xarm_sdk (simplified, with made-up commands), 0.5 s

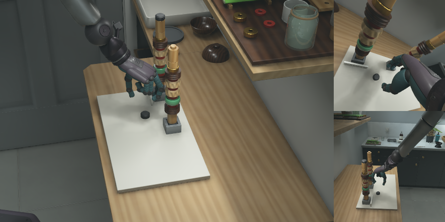R 557 181 104, 0 -1 -100, 100 2 0, 52, tips 15 13 124, 24 80 126, 7 80 125, -10 40 66, -22 39 59. Base. Camera 815 -1091 1061, -12 78 -62, 99 15 1
arm.set_servo_cartesian([556.6, 181.2, 103.9, 179.9, 0.3, 91.1])
arm.set_gripper_position(456)
arm.move_thumb(14.6, 13.5, 124.0)
arm.move_index(23.8, 80.1, 125.6)
arm.move_middle(6.8, 80.0, 125.2)
arm.move_ring(-9.8, 39.9, 66.2)
arm.move_little(-21.5, 39.2, 59.3)
base.move(0.0, 0.0, 0.0)

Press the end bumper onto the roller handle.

arm.set_servo_cartesian([558.9, 192.4, 60.7, 180.0, 0.2, 102.0])
arm.set_gripper_position(458)
arm.move_thumb(14.7, 13.6, 124.0)
arm.move_middle(6.8, 79.8, 125.1)
arm.move_ring(-9.9, 40.1, 65.5)
arm.move_little(-21.3, 39.3, 59.3)
base.move(-0.1, 0.1, 0.0)
